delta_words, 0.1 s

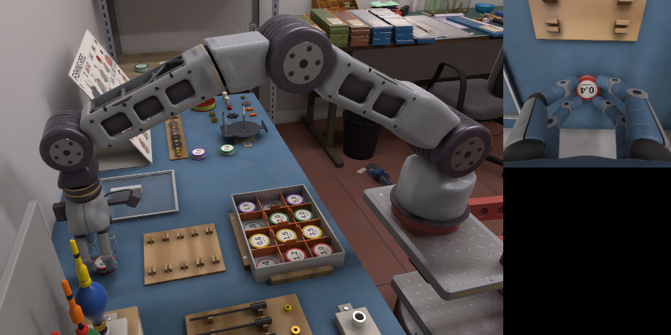R -285 555 551, 0 100 0, 28 0 -96, 24, tips 19 -20 147, 18 21 147, -18 16 148, -18 -15 148. Camera 583, 0 54 84, 100 0 0

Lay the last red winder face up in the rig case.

R down 1 tipaway 0 open 1t500500500i500499499m500492499r500504499
